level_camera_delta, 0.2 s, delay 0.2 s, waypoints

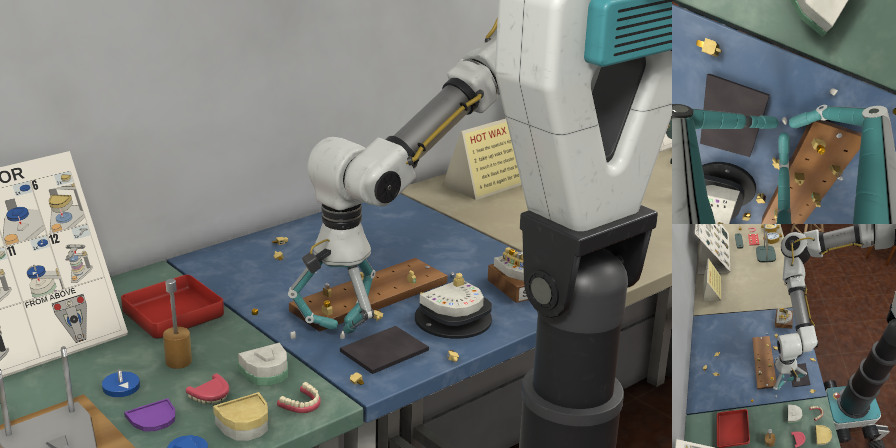R 3 872 1467, 1 100 1, -44 0 90, 17, tips 0 -15 167, 13 7 167, -13 8 167. Base. Camera 869, 0 42 91, 100 1 0

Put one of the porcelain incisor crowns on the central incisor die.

R500509500500500500499i500500500m500499500
